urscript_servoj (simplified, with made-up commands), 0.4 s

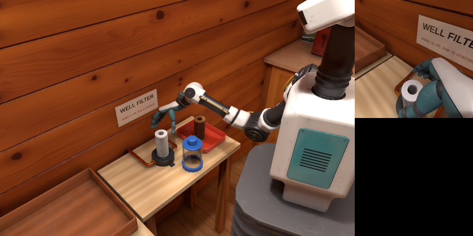R joints 22 21 90 48 -72 12, 563 -251 189, 1 54 -84, 100 0 1, 87, tips 16 -4 124, 21 98 126, 4 97 126, -13 98 122, -28 98 106. Torso joints 445. Base. Camera 59 612 956, 36 -73 -58, -91 -42 -4
servoj([0.3889, 0.3663, 1.5747, 0.8328, -1.2574, 0.2079])
rq_move(25)
set_thumb([0.016, -0.004, 0.124])
set_index([0.021, 0.098, 0.126])
set_middle([0.004, 0.097, 0.126])
set_ring([-0.013, 0.098, 0.122])
set_little([-0.028, 0.098, 0.106])
set_torso([0.445])
set_base([0.000, 0.000, 0.0000])

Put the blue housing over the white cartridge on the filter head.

servoj([0.1781, 0.3027, 2.0443, 0.4149, -1.5255, 0.2334])
rq_move(23)
set_thumb([0.016, -0.004, 0.125])
set_middle([0.004, 0.099, 0.126])
set_little([-0.027, 0.098, 0.106])
set_base([0.000, 0.000, 0.0001])
